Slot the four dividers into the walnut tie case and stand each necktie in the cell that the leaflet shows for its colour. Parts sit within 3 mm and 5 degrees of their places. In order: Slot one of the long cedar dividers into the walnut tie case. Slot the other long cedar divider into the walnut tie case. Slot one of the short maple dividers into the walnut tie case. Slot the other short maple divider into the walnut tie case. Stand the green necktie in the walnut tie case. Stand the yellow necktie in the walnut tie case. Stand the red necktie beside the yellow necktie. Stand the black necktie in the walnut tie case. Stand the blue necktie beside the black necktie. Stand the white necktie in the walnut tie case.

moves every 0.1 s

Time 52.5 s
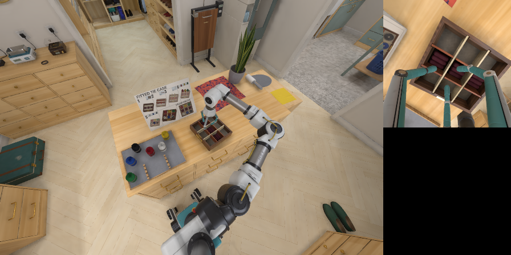C558 R527704387500600501560501420064t500460700i533519699m467519699e600644336

R458479467e483488512
R449483460e478487514
R444487456
R441491454
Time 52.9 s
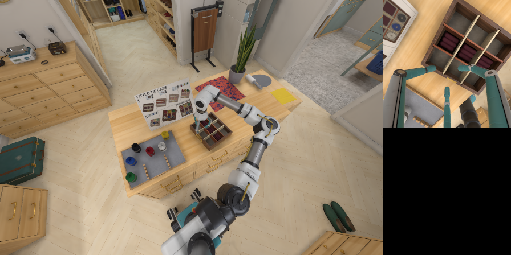C558 R512700375500600501560501420067t500460699i534520699m465520699e594640340

R440494454
R440497453
R440498453e459490519
R440498453e455488518
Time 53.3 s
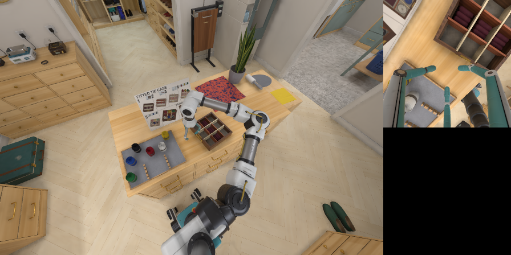C558 R494699362500600501560501420067t500460699i534520699m465520699e582637346

R440498453e451488517
R440499453e447490516
R440499453e445490514
R440499453e444489511
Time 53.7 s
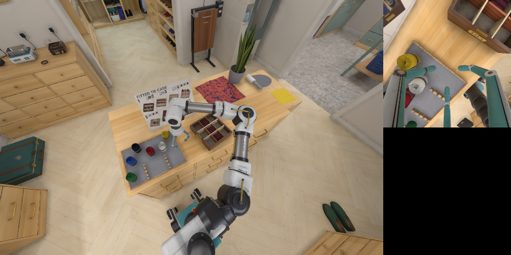C558 R476699348500600501560501420067t500460699i534520699m465520699e566633351

R440499453
R440499453
R440499453
R440499453499500501500
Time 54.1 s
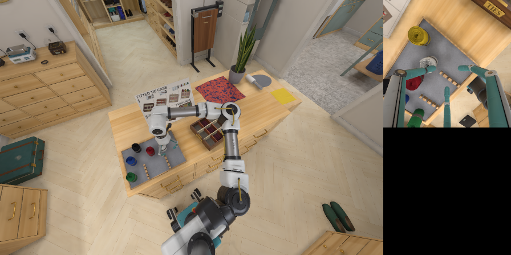C558 R458699334500600501560501420067t500460699i534520699m465520699e546629354

R440498453
R441499453e435494492
R440499454e435494488
R440499454e434495484
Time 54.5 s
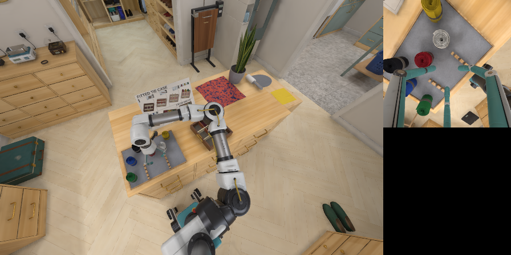C558 R440698320500600500560500420067t500460699i534520699m465520699e525627351

R440499453e434496480
R441500452e435499477
R441501453e436499473
R441502454e438501470
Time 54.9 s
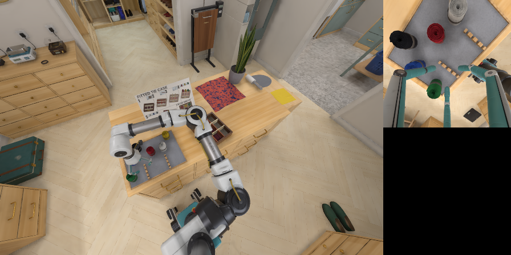C558 R424699308500600500560500420067t500460700i534520699m465520699e504626345

R445503457e443502469
R451505461
R463506470
R474506479
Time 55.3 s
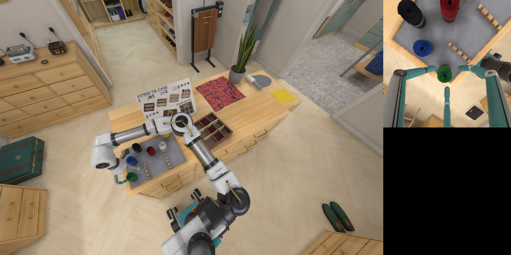C558 R408700296500600500560500420067t500460700i534520699m465520699e489626336

R485505487
R492504493
R496502496
R498501498500500500500
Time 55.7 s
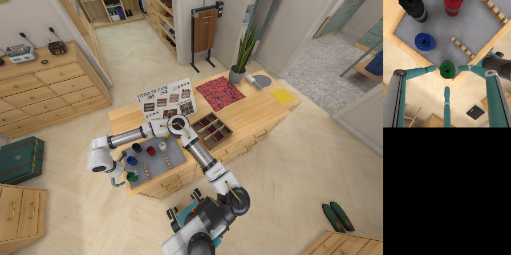C558 R405702294500600500560500420067t500460699i534520699m465520699e485627333

hold
hold
hold
R501503499
R501508499
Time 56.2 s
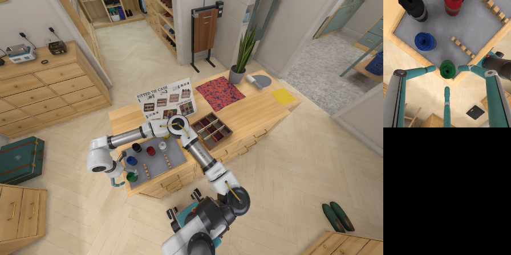C558 R405702294500600500560500420067t500460700i534520699m465520699e485628333

R501514499
R500517499t500503500i498499500m502499500
R500516499t500508500i496498500m507496500
R500512499t500505500m509495500
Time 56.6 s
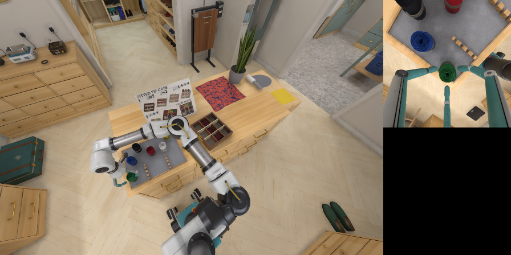C558 R405707294500600500560500420058t500465700i532518699m469518699e485630334

R500508499t500505500i496498500m504498500
R500505499t500504500i496498500m503498500
Ri496497500m499500500
Rt500504499i495497499m505497499
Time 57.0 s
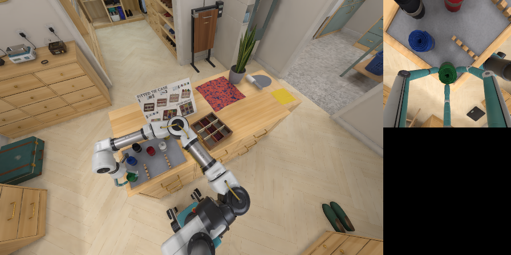C558 R405709294500600500560500420052t500469700i529517700m472516699e484631334

Rt500510498i488493497m514492497
Rt500516496i480489494m522487494
Rt500515496i480489494
Rt500514496i481489494m519489494
Rt500512497i483490495m517490495
Rt500510498i484491496
R499495498i485491496m515491496
R499487498t500509498i485492496m515492496
R500477499m514493496
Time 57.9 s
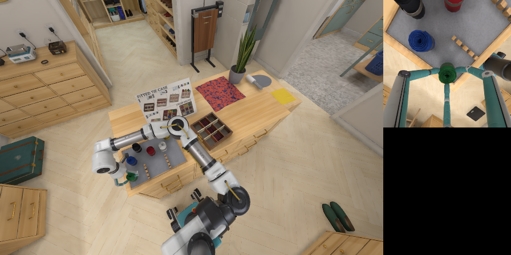C558 R405708294500600500560500420046t500472698i527515699m475514698e484631334

R502468500t500508498i486493497m513494497
R509464503i487493497
R517466508t500507499
R530471515m512495497
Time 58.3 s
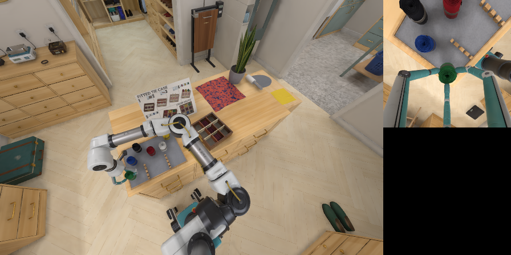C558 R407699295500600500560500420046t500472698i527515699m475514698e487626334

R542477521
R553482527t500506498i489494497m511496497
R561486531t500505499i490495498m510496498
R565490533m509496498
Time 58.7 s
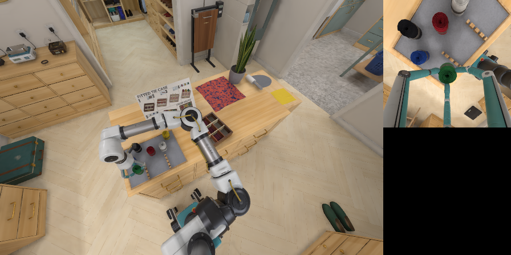C558 R421693303499600500560501420046t500472698i527515699m475515698e501623342

R567494534t500506499i488494498m511495498
R567496534i488494497e572502524
R568498534
R568499534t500505499i490495498m510496498
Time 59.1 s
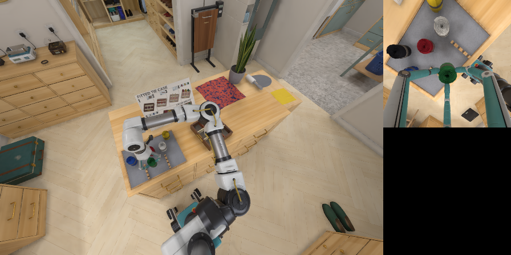C558 R441691313499600500560501420046t500471699i527515699m475515699e523623350

R568499534i491496498m509497498
R568499534t500504499i492496498m508497498
R567499534i492497498
R567499534m507497498e578514498
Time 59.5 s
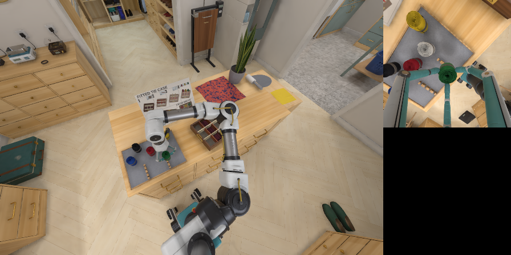C558 R462691324499600500560501420046t500471699i527515699m475515699e546627353

R568499534i491496498m508496498e577514492
R568499534t500506499i490495497m510495497e577514487
R568499534i489494497m511495497
R567499535
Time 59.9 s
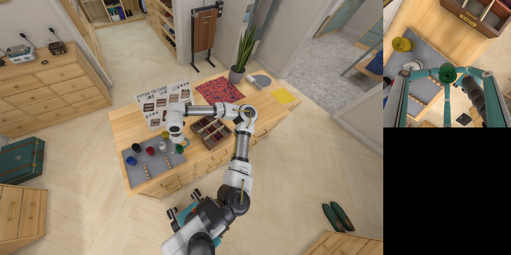C558 R482692336499600500560500420046t500471699i527515699m475515699e569631350

R567499535
R568499534
R568499534
R568499534
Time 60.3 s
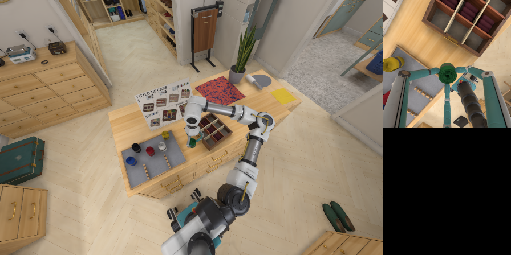C558 R503692347499600500560500420046t500471699i527515699m475515699e590637342

R568499534
R567498534
R567498534
R568499534
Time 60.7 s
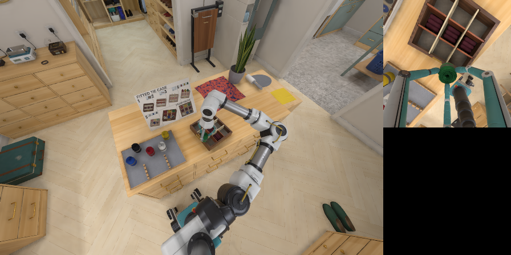C558 R523692358499600500560500420046t500471699i527515699m475515699e605643332

R568500535t500505499i490495498m510495498
R568500534
R567501534
R563503532
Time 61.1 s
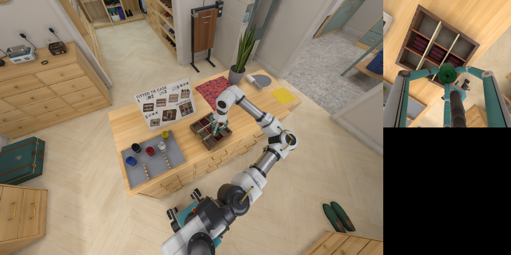C558 R543692369499600500560500420046t500471699i527515699m475515699e614648323

R556504528
R544506521
R530507514
R517506508i490496497m509495497
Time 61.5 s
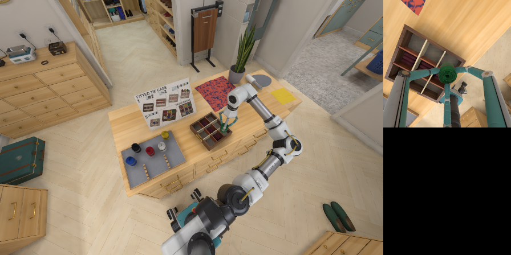C558 R559694377499600500560500420046t500471699i527515699m475515699e618650317

hold
hold
Rt500506499i489495498m511495497
Rt500508498i488493497m513494496
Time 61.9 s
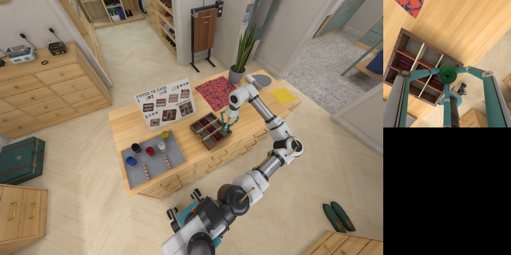C558 R561695378500600500560500420046t500471699i526516699m475514699e619650317

R500498498i487493497m514493496
hold
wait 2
R499504499
R499510499
